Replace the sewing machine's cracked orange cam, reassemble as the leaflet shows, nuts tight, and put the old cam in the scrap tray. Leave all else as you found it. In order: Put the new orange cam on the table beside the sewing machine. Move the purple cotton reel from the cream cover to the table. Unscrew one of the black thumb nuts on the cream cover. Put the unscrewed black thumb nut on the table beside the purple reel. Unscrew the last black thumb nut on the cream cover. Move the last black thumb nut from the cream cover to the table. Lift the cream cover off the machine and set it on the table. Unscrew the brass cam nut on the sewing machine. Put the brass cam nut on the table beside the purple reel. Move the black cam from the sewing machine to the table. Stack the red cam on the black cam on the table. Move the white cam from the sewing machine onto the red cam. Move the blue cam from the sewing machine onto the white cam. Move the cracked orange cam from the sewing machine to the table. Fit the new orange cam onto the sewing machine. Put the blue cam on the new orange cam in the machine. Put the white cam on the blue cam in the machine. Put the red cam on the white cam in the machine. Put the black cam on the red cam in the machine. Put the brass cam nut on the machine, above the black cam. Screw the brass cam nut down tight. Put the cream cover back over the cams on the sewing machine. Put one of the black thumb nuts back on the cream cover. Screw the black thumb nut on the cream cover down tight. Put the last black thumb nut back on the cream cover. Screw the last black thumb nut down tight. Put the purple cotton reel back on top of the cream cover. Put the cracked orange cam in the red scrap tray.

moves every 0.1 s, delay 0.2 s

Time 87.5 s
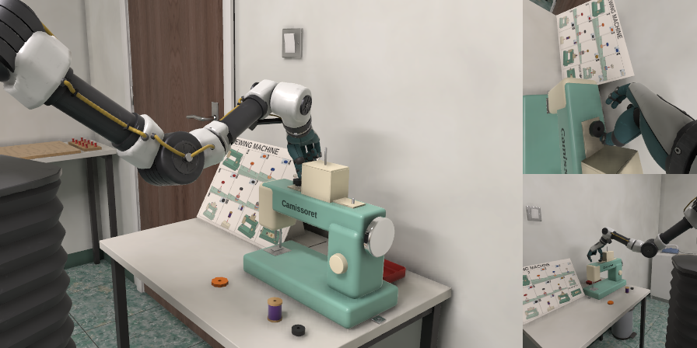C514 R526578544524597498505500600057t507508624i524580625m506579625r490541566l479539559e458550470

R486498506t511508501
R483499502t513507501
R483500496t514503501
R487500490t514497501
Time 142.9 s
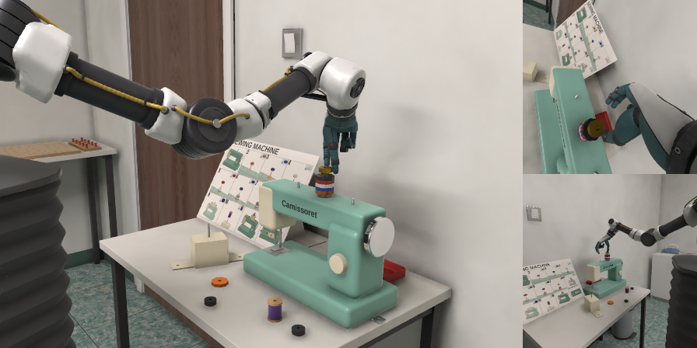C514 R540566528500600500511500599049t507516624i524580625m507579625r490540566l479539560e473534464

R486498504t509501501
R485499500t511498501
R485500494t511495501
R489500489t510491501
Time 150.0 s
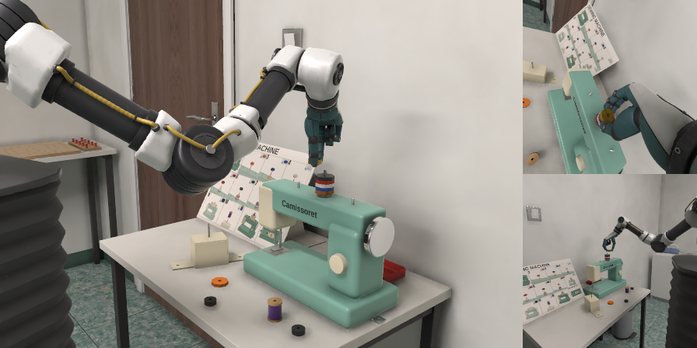C514 R526562514501600500522500598022t516527624i524565625m506564625r490543556l478542551e472548439

R468541491500516500500
R472546492500517500500t501513497
R477548492500517500500
R480550492500516500500t501512497m500495498
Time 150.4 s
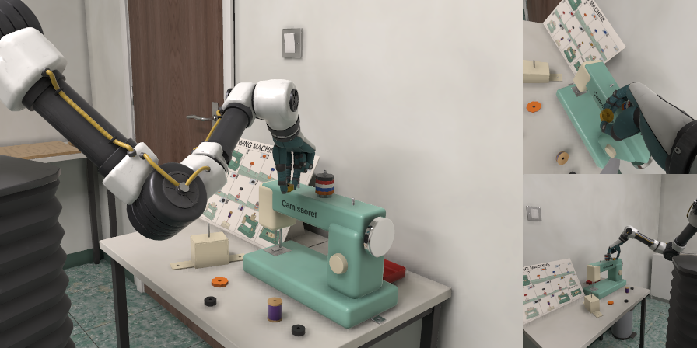C514 R511582509501600500546499589022t516527624i524565625m506564625r490543556l478542551e461561427

R482550492500516500500t500509498i499495499m500497499
R485550492500515500500
R487551492500514500500
R489552491499513500500i499494498
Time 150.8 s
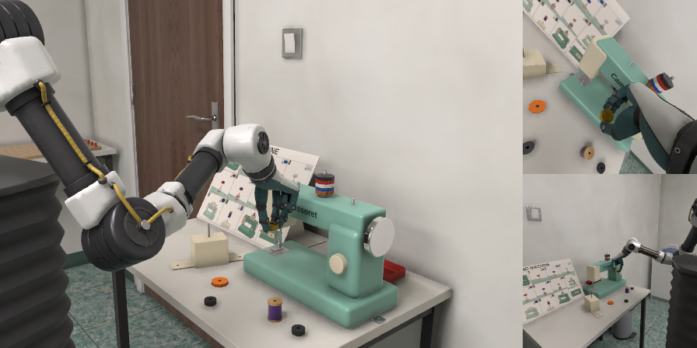C514 R505600507501600500563499577023t515527624i524565626m506565625r490543556l478542551e444572424

R491552489499512499500t501511497i498493498m500495498
R493548489500509499500t501512497
R494543489500507499500t501511497
R497534492500504499500t501512497i499493498
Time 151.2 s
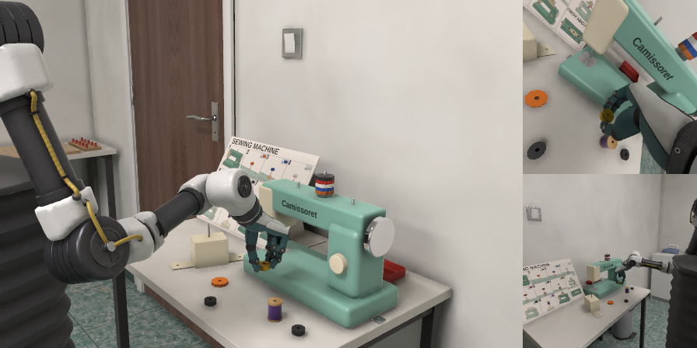C514 R501622502501600499575500566022t515527624i523565625m506564625r490543556l478542551e432577424

R498530496500502500500t501511497
R499521500t501509498i499494498m500497499
R499513501t501510498m500496499
R499505500t501509498m500497499
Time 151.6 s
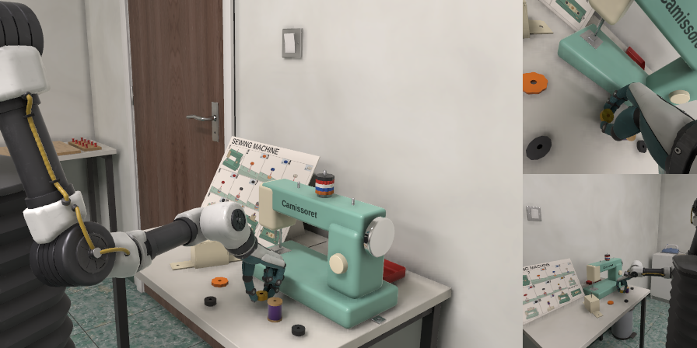C514 R501636500501600500578500563023t515527624i523565625m506564625r490543556l478542551e429578425

R499501500
hold
Ri500495499
hold
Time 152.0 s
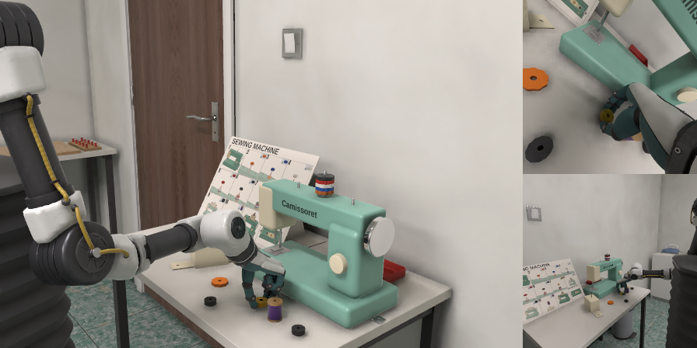C514 R501638500501600500578500563023t515527624i523565625m506565625r490543556l478542551e428578426

hold
hold
R500498501
hold
hold
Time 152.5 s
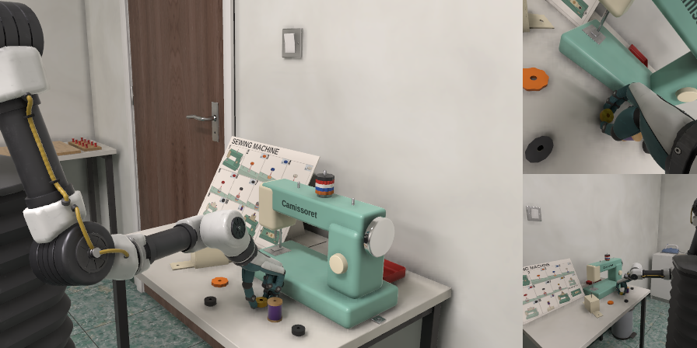C514 R501637500501600500578500563023t515527624i524565625m506565625r490543556l478542551e428578426

R499499501
hold
hold
Rt501506499i499496499m500498499
Rt500501500i500499500m500499500
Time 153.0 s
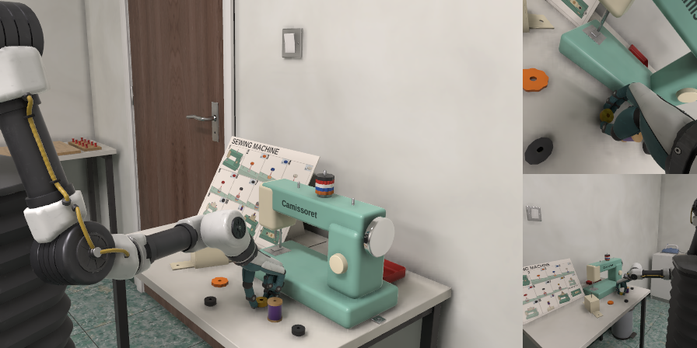C514 R501638500501600500578500563023t515527624i524565625m506565625r490543556l478542551e428578426

Rt500498500i500502500m500502500
Rt500497500i500504500m500504500
Rt500494500i500508500m500508500r500499501l500500501
Rt500485500i500516500m500516500r500498503l500499503
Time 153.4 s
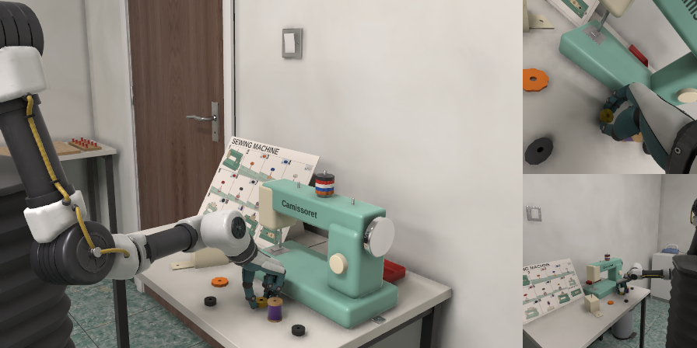C514 R501638500501600500578500563027t515525624i524567626m506567625r490543556l478542551e428578426

Rt500488500i500513500m500513500r500497505
Rr500498506l501498506
Rt500498500r500500504l500499504
Rr500500504l500500503
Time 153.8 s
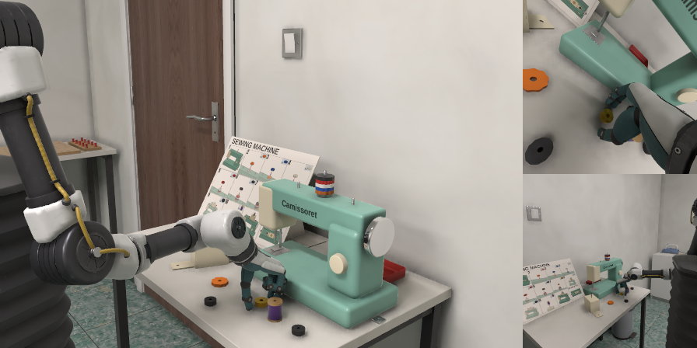C514 R501637501501600500578500563054t515512624i524582626m506581625r490540561l478540554e428578426

Rl500500502
hold
Rr500500502
Rl501500501
R499496500
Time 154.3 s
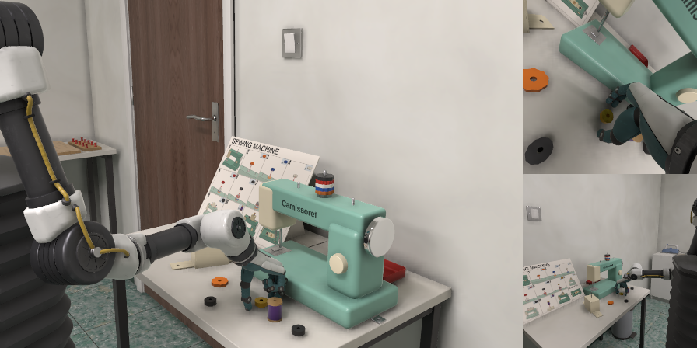C514 R501637500501600500578500563055t515511625i524582626m506582625r490540566l478539559e428578426

R499491500
R500483500
R502472501
R505461503
R509453504500499500500
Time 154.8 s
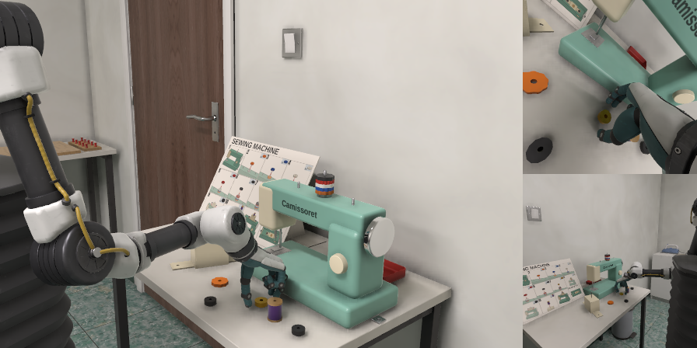C514 R501631500501600500578499563055t515511625i524582626m506582625r490540566l479539559e429578425

R513447504500498500500
R513445503
R512444502500498500500
R512443501
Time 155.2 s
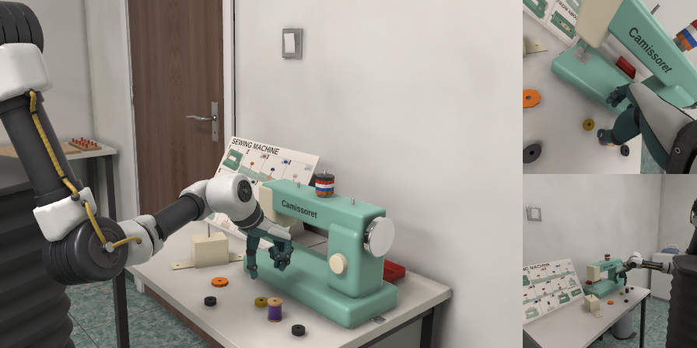C514 R505613502501600500577499564055t515512625i524582626m506582625r490540566l479539559e439575423

R512443502500498501500
R513444503500498501500
R515444504
R517446507500498500500
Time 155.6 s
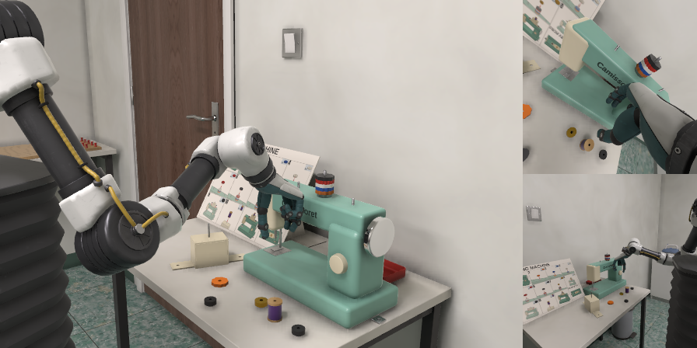C514 R511590502501600500575499566055t515512625i524582626m506582625r490540566l479539559e452567423

R520447510
R525451515499498500500
R530459521
R534473527500499500500
